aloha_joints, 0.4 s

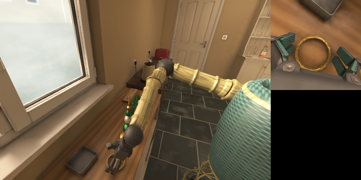R joints 102 -8 70 101 69 63 88, 580 372 17, 39 21 -89, 50 -87 1, 112. Torso joints 524. Camera 264 637 665, 51 -71 -48, -80 -60 4
[1.789, -0.142, 1.221, 1.766, 1.213, 1.105, 1.537, 1.00, 0.524]

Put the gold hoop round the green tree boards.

[1.788, -0.143, 1.222, 1.764, 1.213, 1.104, 1.536, 0.84, 0.524]
